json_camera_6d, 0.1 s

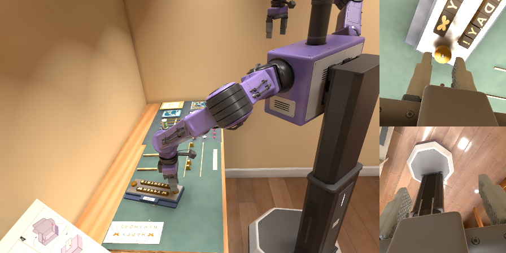R 436 -468 1167, 11 86 50, 83 -36 43, 94. L -61 231 919, 11 86 50, 3 -51 86, 30. Base. Camera 729, -11 -86 -50
{"right": {"position": [0.436, -0.468, 1.167], "rotation": [-0.551, -0.365, 0.750, 0.827, -0.359, 0.433], "gripper": 0.094}, "left": {"position": [-0.061, 0.231, 0.919], "rotation": [-0.993, 0.083, 0.081, 0.028, -0.507, 0.862], "gripper": 0.030}, "base": [0.000, 0.000, 0.000]}

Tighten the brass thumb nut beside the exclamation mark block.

{"right": {"position": [0.437, -0.468, 1.166], "rotation": [-0.551, -0.366, 0.750, 0.827, -0.359, 0.433], "gripper": 0.094}, "left": {"position": [-0.052, 0.187, 0.896], "rotation": [-0.993, 0.084, 0.080, 0.027, -0.507, 0.861], "gripper": 0.030}, "base": [0.000, 0.000, 0.000]}
